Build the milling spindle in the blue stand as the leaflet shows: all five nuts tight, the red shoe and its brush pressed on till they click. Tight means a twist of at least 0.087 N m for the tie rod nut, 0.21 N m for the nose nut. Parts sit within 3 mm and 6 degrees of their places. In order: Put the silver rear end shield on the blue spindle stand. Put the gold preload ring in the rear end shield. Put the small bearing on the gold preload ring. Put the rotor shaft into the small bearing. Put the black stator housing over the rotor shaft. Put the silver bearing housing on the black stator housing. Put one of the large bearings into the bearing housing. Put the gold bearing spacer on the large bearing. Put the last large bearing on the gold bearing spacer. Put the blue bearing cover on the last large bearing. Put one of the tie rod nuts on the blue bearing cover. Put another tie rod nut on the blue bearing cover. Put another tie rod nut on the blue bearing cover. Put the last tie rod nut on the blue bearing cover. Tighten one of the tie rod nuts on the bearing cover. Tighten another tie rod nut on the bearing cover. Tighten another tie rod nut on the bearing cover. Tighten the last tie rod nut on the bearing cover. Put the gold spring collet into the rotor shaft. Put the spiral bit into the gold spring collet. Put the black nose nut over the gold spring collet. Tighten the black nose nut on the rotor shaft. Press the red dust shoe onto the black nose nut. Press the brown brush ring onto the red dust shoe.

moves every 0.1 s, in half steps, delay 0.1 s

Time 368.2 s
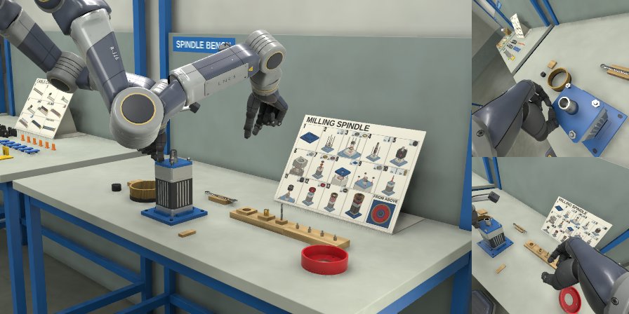C513 R511558570471594517549499587012t515528625i515566625m506544574r490540566l479539560e457540499 L445594640500600500538500408002t520465606i518440609m506455563r490457556l478458551e384531641

hold
hold
hold
hold
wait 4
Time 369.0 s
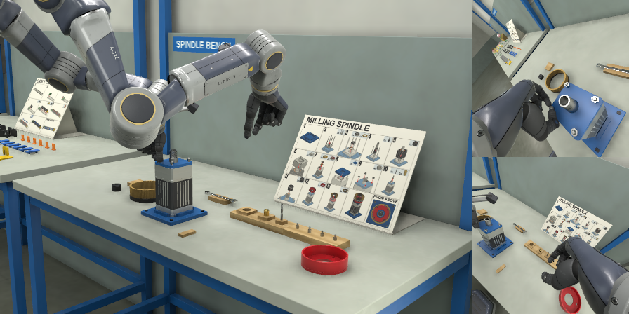C513 R512558570471594517549499587012t515528625i515566625m506544574r490540566l479539560e457540499 L445595640500600500536500407002t520465606i518441609m506455563r490457556l478458551e383531641

hold
hold
Lt499481489
Li505523483
hold
hold
Lt499481488
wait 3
Li505523482
hold
Lt498481488
hold
hold
L502504499500512500500t499481489e496494508
L502504499500522500500
L502504499497526499500
L504504499497526499500
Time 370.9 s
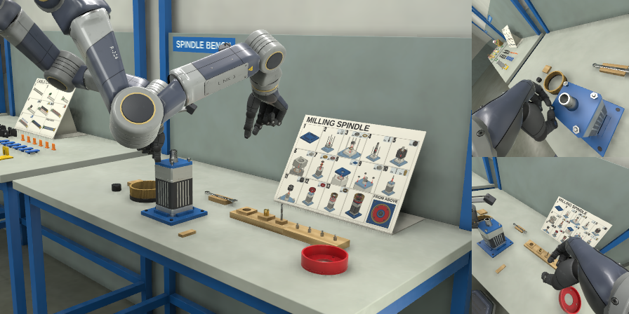C513 R511558570471594517549499587012t515528625i515566625m506544574r490540566l479539560e457540499 L445595640500600500525500403002t517465606i518441609m506455563r490457556l478458551e381530643

L504504499500528500500
L506504498500526500500t501481488
L507502495499516498500t504482489i505521484
L505500492t506487492i503516491
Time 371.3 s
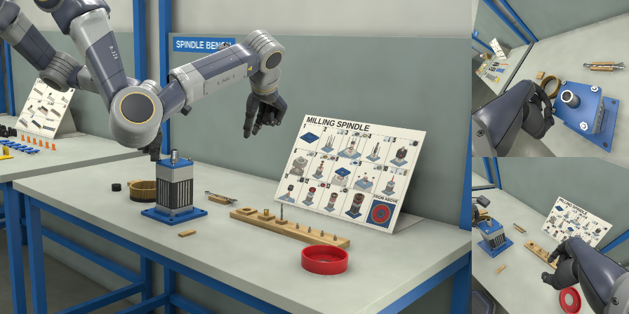C513 R511558571471594517549500587012t515528625i515566625m506544574r490540566l479539560e457540499 L445595641500600500510500400000t514457602i520447604m506455562r490457556l478458551e378530646

hold
Li504517490
Lt506485490i504518488
L505502492i504519488
L504502492t506484489
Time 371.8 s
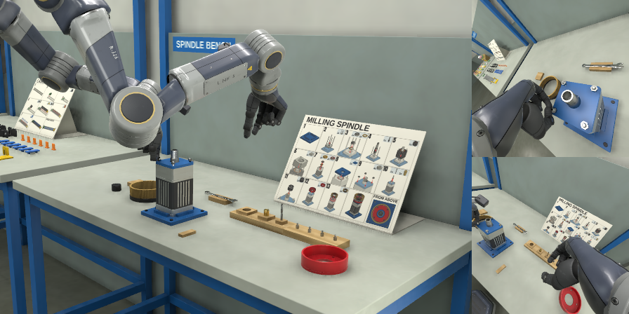C513 R511558571471594517549499587012t515528625i515566625m506544574r490540566l479539560e457540499 L444595641501600500509500400000t514457604i519448606m506455562r490457556l478458551e377530646

L502502493i504519487
L500500496t506483488i504519486
L500500496i504520486
L500498494500502500500
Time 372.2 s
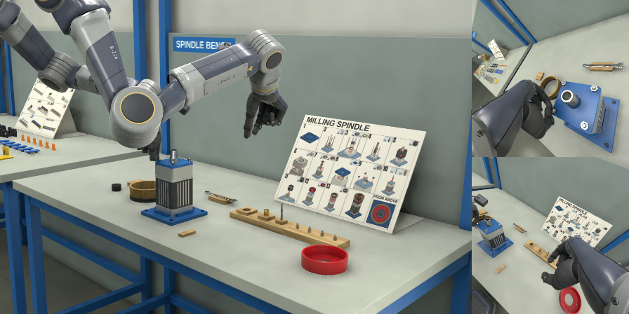C513 R511558571471594517549500587012t515528625i515566625m506544574r490540566l479539560e457540499 L444595642500600500509500400000t514457605i519448607m506455562r490457556l478458551e376531646

L502496493t505486490i503516489m500500502r500500501l500501501
L502494493t504498497i501503496m500501506r500501504l501501504
L502490493t503510501i499491500m500502508r500502508l500501505
L502486493t503513502i498488500m500500506r500502505l501502505
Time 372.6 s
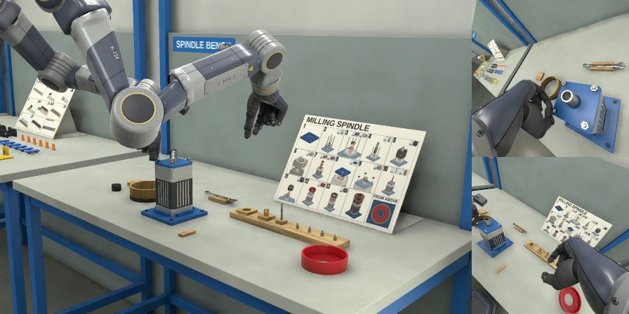C513 R512558571471594517549500587012t515528625i515566625m506544574r490540566l479539560e456540498 L444595642500600499508499400000t515457605i520448607m506456566r490458558l478459553e376531647

L501488497m500500506r500500502l500501503
Lt502508502r500500502
Lt500502500l500500502
L494500502
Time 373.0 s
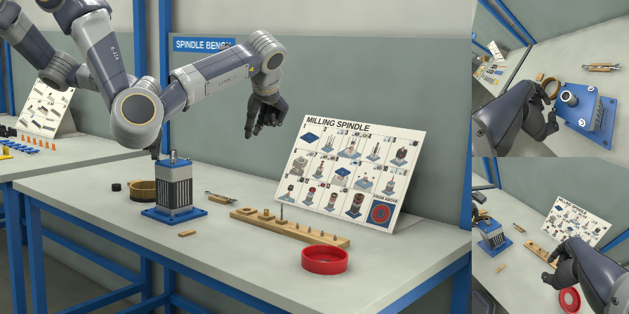C513 R512558570470594517549499587012t515528625i515566625m506544574r490540566l479539560e457540498 L445593641500600500508500400009t518470607i518437607m506457573r490459563l478460557e376530647

Lm500500501r500500502
L500500496l501500501e509494501
L508500488
L508498488500478500500r500501501
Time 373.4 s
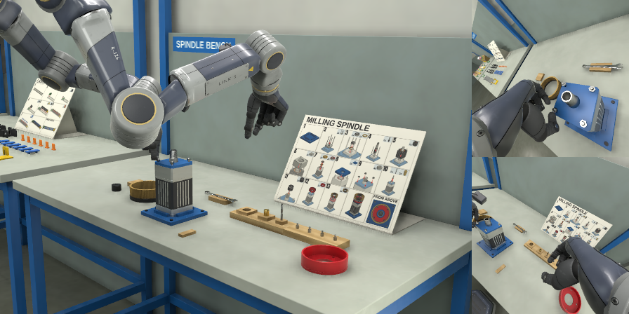C513 R512558571470594517549499587012t515528625i515566625m506544574r490540566l479539560e457540498 L445593640500600500508500400009t517470606i518436608m506457574r490459565l479461559e378529647

L502500495500446500500l500500501
L499502498500428500500e550498458
L497502499500424500500
L497500499500446500500
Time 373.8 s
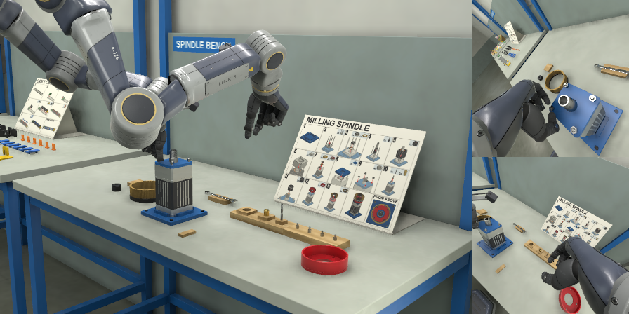C513 R512558570470594517549499587012t515528625i515566625m506544574r490540566l479539560e457540498 L446593639500600500547500412009t517470606i518436608m506457574r490460566l479461560e387529638

L495500498500478500500
L496498500500496500500
hold
L496498501t500498500i500501500
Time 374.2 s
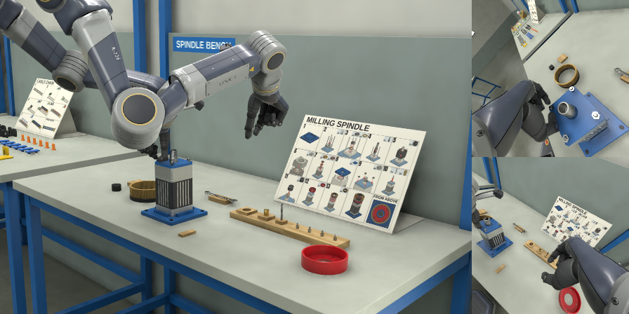C513 R512558570470594517549499587012t515528625i515566625m506544574r490540566l479539560e456540499 L446593639500600500562500421009t517470606i518436608m506457574r490460566l479461560e389529636

Lt500497499i500502499
L497500503t500499500i500501500
L497500503t500497499i500503499
Lt501491496i502509496m500500497r500500498l500500498
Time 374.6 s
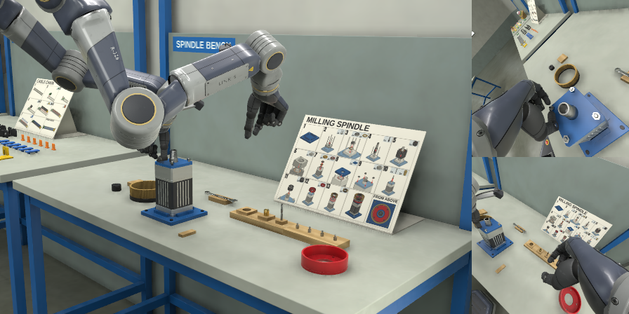C513 R512558570470594517549499587012t515528625i515566625m506544574r490540566l479539560e456540498 L446593639500600500562500421006t517468606i518437607m506457574r490460566l479461560e389529637

L496502501t500501500i500500501m500500499r500500499l500501500
L496504500t500499500i500502500
L496506500t501495498i501505498m500500499r500499498l500500498
L497504499t501489495i502511494m500500497r500500497l501499497
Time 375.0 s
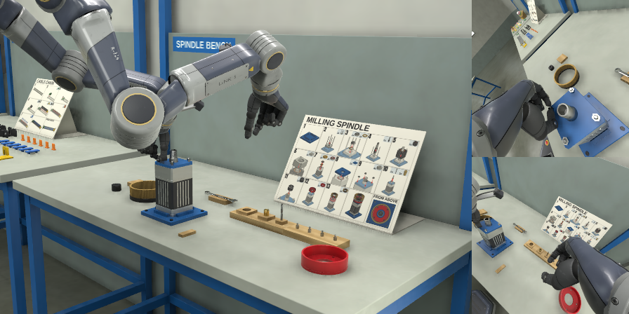C513 R512558570470594517549499587012t515528625i515566625m506544574r490540566l479539560e456540498 L446594639500600500562500421001t518465605i518441607m506457573r490460565l478461559e389530636

L497504499t502486493i503512494
L498504501t502481488i503517489m500500497r500500497l501499498
Lm500500497r500500497l500500498
Lt503480488i504518489m500500497l500500498
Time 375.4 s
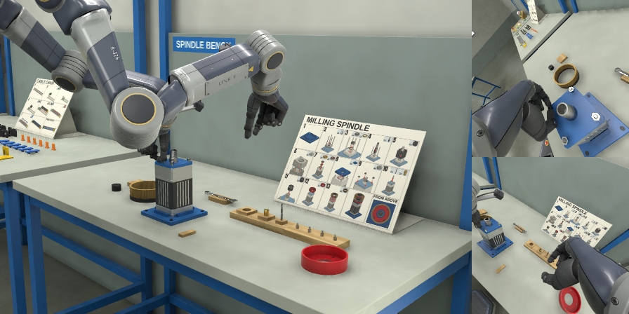C513 R512558570471594517549499587012t515528625i515566625m506544574r490540566l479539560e457540499 L446594639500600500562500421000t518463605i519442606m507457569r490460561l479460556e389529636

Lm500500497r500500497l500500498
Lm500500497l500499498
hold
Li504519488m500499497r499499498l500499498
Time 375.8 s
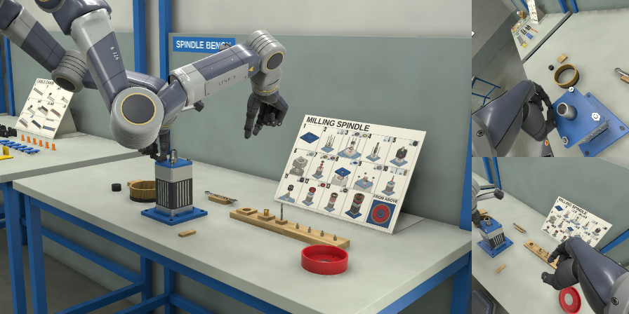C513 R512558570470594517549499587012t515528625i515566625m506544574r490540566l479539560e457540499 L446594639500600500562500421000t518463605i519442607m507456565r491460558l479460553e389529636

L496506500500508500500
L496506501500518500500
L496506501498524501500m500499499r500498499l500499499
L496506501497526499500
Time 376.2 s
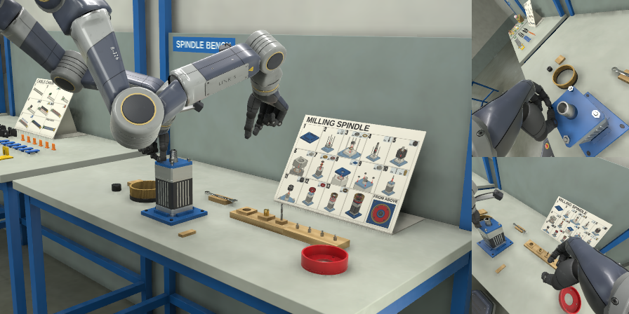C513 R512558570470594517549499587012t515528625i515566625m506544574r490540566l479539560e457540499 L446594639500600500555500416000t518463605i519443607m507455563r490459557l478459552e387530638

L496506501500526500500e487500516
L498506501500526500500
L498506501500526500500
L498506501500526500500
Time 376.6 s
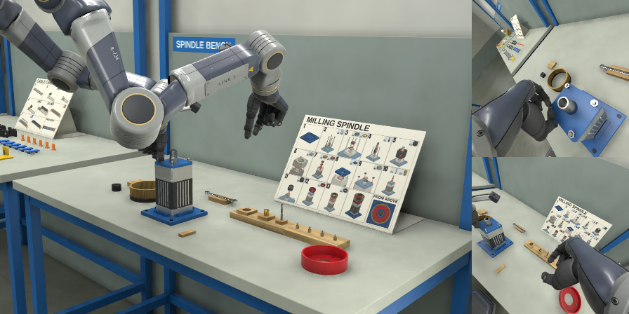C513 R512558570470594517549499587012t515528625i515566625m506544574r490540566l479539560e457540499 L446594640500600500538500407000t518463605i519443607m507455562r490457556l478458551e384530641

L498506501500518500500
hold
hold
Lt501486492i503513492
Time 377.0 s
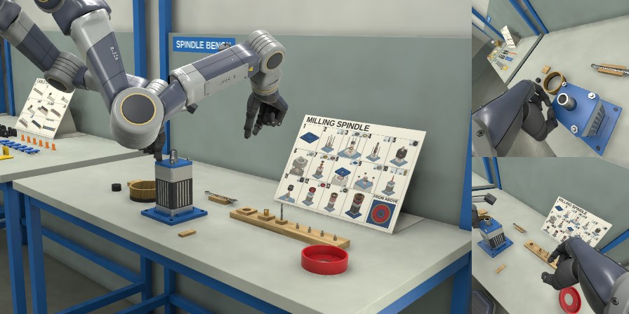C513 R512558570470594517549499587012t515528625i515566625m506544574r490540566l479539560e457540499 L446594640500600500528500404000t518463605i519443607m507455562r490457556l478458551e382531642

Lt500497499i500503499
Lt500501500i500499500
Lt500503500i500498500
Lt500505502i499496501
Lt500504501i499496501
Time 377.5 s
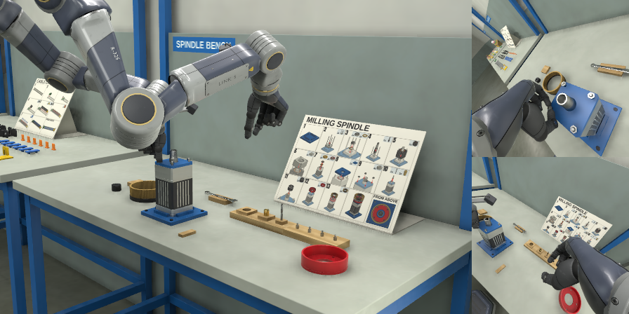C513 R512558571470594517549499587012t515528625i515566625m506544574r490540566l479539560e457540499 L446595640500600500528500404003t518466605i519442606m507455562r490457556l478458551e382531642

Lt500504500i499496501
Li499496501
L496500500t500503500
L496492500
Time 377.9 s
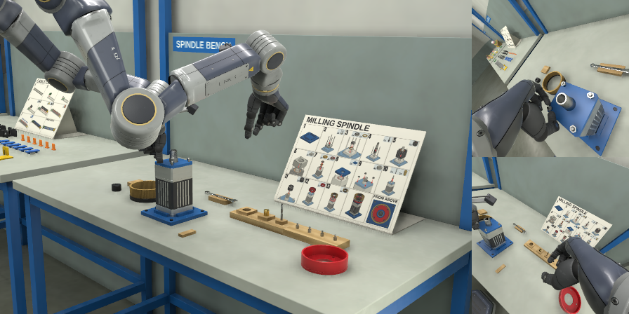C513 R512558570470594517549499587012t515528625i515566625m506544574r490540566l479539560e457540498 L446595640500600500528500404008t518469605i518438606m507455562r490457556l478458551e382531642

L496488501t501500500i500498501
Lt500499500m500501503r500501502l500501501
L496496500t500499501m500501506r500503503l501502505
Lt499500501r500502506l500501503
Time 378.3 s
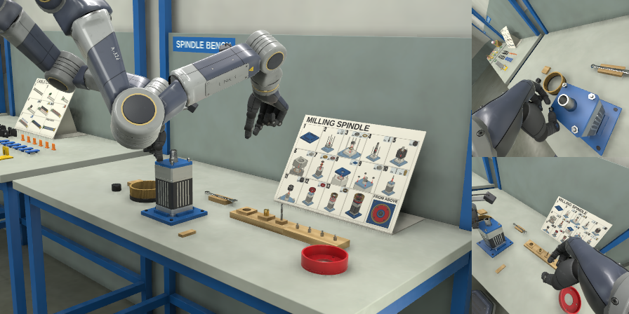C513 R512558571470594517549499587012t515528625i515566625m506544574r490540566l479539560e457540498 L446593640500600500528500404009t519469605i518436607m507455564r490458557l478459552e382530642

Lm500500506r500501504l501501506
L498500501500498500500t499497500i500504500m500501507r500500507l501501505
L497500499500486500500t500497499i500503499m500501505r500500504
L497500499500480500500t500499500i500501500m500500503r500500504
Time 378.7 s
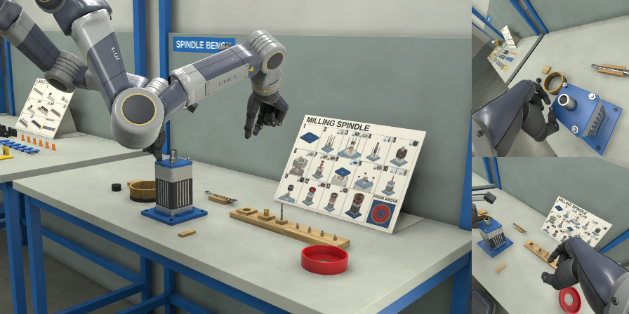C513 R512558570470594517549499587012t515528625i515566625m506544574r490540566l479539560e457540498 L446593640500600500532500405005t518467606i518439607m507457573r490460565l479461559e383530642

L497500499499486498500t500498499i500502499r500500501
Lt501492496i502508496m500500498r500499498l500500498
L496504501500500500500t500499500i500500501m499500500r500499500l500500501
L496506501t500496499i500504499m500500499r500500499l500500499
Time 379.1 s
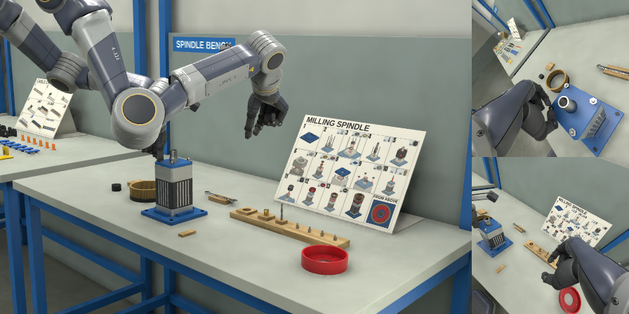C513 R512558570470594517549499587012t515528625i515566625m506544574r490540566l479539560e457540498 L446594640501600500538500407000t518462604i519443605m506457573r490459564l479461558e384531641

L496504500t499504503i499497503
L496506500t500499502i500502502m500500501r500500501l500500501
Lt500502501i500499501r500500501l500500501
L496508500t500499500i500502500m499500500r499500500l501500500
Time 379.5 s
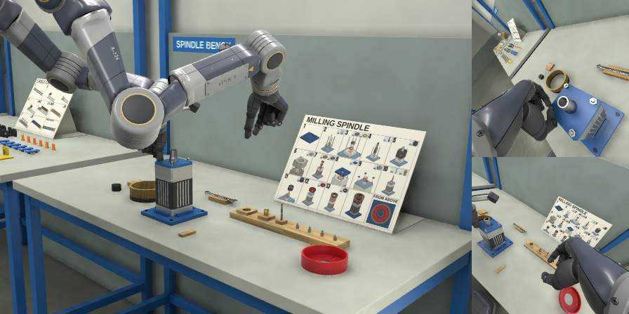C513 R512558570471594517549499587012t515528625i515566625m506544574r490540566l479539560e457540498 L446594640501600500538500407000t518463605i519443606m506457574r490460566l479461559e384531640

L496510500m500500498r500500498l500500498
hold
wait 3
L497508497498504501500
L495508498498512501500e496496506
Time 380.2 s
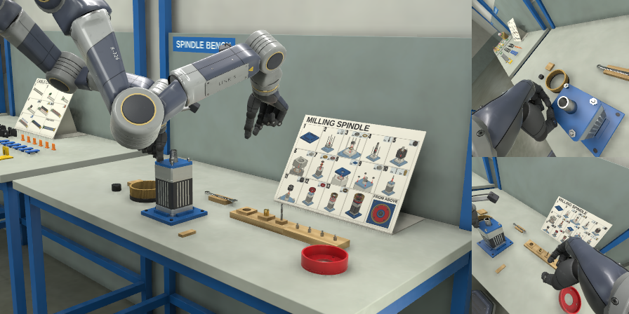C513 R512558570470594517549499587012t515528625i515566625m506544574r490540566l479539560e457540499 L446594640501600500537500407000t518463604i519444606m506457572r490460564l478461558e384531641

L496508500498518501500
L497508499500522500500
L495508498500522500500
L495508498498522501500
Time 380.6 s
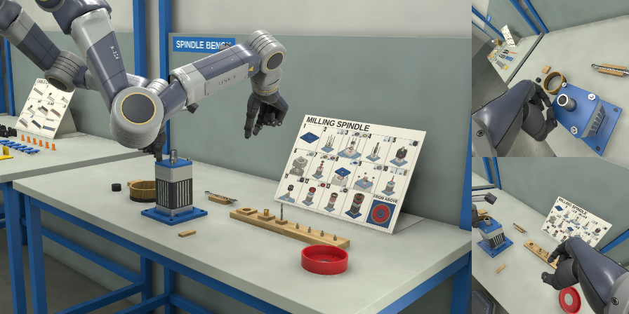C513 R512558570471594517549499587012t515528625i515566625m506544574r490540566l479539560e456540499 L446594640501600500525500403000t518463604i519443606m506457572r490460564l478461558e381530643

L497508497498522501500
L497508497500522500500
L497508497500522500500
L495508498498524501500
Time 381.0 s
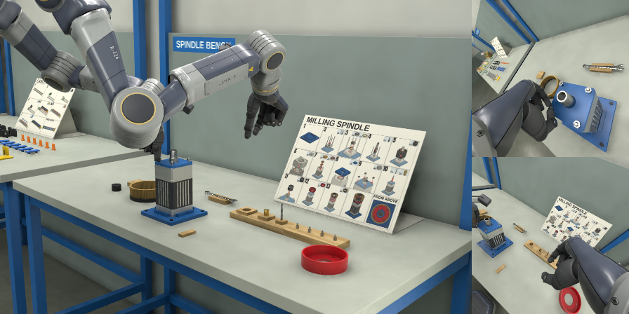C513 R512558570470594517549499587012t515528625i515566625m506544574r490540566l479539560e457540499 L446594640501600500509500400000t518463604i519443606m506457572r490460564l478461558e378530645

L496508500498524501500e487496516
L497508497500522500500
L497508497500520500500
hold
